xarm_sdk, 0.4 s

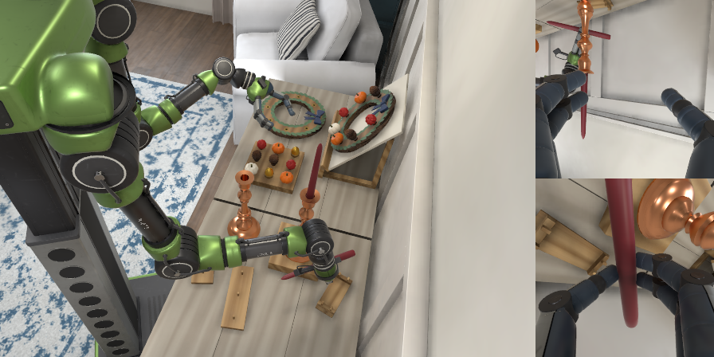R 581 -223 151, 22 44 -87, -15 90 41, 13, tips 0 -13 144, 12 16 146, -12 17 146. L 548 205 363, 42 -80 -43, 90 44 5, 76, tips 0 47 146, 12 -46 147, -12 -45 147. Base. Camera 219 -777 1279, 19 62 -76, 97 -24 5
right.set_servo_cartesian([580.9, -222.7, 150.9, 154.5, 15.6, -177.5])
right.set_gripper_position(85)
right.move_thumb(0.0, -13.1, 144.1)
right.move_index(11.5, 16.2, 146.1)
right.move_middle(-11.5, 17.0, 146.4)
left.set_servo_cartesian([548.1, 205.5, 363.0, 173.6, 64.4, 110.3])
left.set_gripper_position(511)
left.move_thumb(0.0, 47.0, 145.8)
left.move_index(11.5, -46.5, 147.0)
left.move_middle(-11.5, -45.4, 146.8)
base.move(0.0, 0.0, 0.0)

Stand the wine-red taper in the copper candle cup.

right.set_servo_cartesian([546.1, -193.2, 190.6, 140.4, 9.3, -195.4])
right.set_gripper_position(3)
right.move_thumb(0.0, -0.2, 138.3)
right.move_index(11.5, 4.7, 141.5)
right.move_middle(-11.5, 4.5, 141.9)
left.set_servo_cartesian([548.0, 205.4, 363.0, 173.6, 64.4, 110.3])
left.set_gripper_position(509)
left.move_thumb(0.0, 46.8, 145.8)
left.move_index(11.5, -45.8, 147.1)
left.move_middle(-11.5, -45.8, 146.8)
base.move(0.1, -0.1, 0.0)
